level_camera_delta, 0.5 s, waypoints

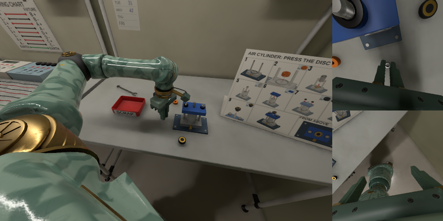R 399 133 23, 0 100 0, 75 0 -67, 110. L -8 365 345, -1 100 0, -62 0 -79, 12. Base. Head 42 44. Camera 397, 0 69 72, 100 0 0

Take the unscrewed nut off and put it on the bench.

R500500500 L499513499500502500488 B500500500
